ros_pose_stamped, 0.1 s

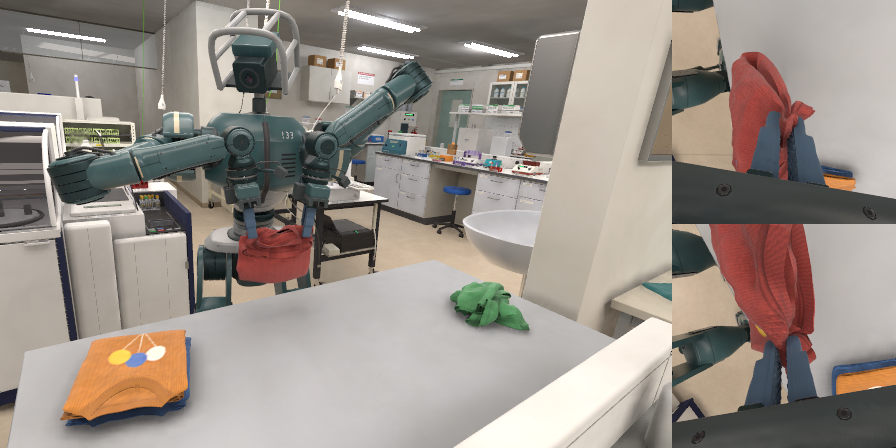R 300 -61 1024, 0 15 -99, 100 1 0, 7. L 307 68 1022, 1 -14 -99, 100 -1 1, 8. Base. Camera 1140 -190 1292, -89 36 -27, 36 93 6
right_pose: {position: {x: 0.3003, y: -0.0607, z: 1.0238}, orientation: {x: -0.702, y: -0.709, z: -0.050, w: 0.053}}
right_gripper: {position: 0.0072}
left_pose: {position: {x: 0.3067, y: 0.0684, z: 1.0222}, orientation: {x: 0.708, y: 0.703, z: -0.047, w: 0.052}}
left_gripper: {position: 0.0085}
base: {forward: 0.0000, left: 0.0000, turn_left: 0.000}

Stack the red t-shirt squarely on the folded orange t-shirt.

right_pose: {position: {x: 0.3005, y: -0.0614, z: 1.0238}, orientation: {x: -0.701, y: -0.709, z: -0.050, w: 0.054}}
right_gripper: {position: 0.0042}
left_pose: {position: {x: 0.3069, y: 0.0677, z: 1.0222}, orientation: {x: 0.707, y: 0.704, z: -0.046, w: 0.051}}
left_gripper: {position: 0.0055}
base: {forward: 0.0024, left: -0.0103, turn_left: 0.000}
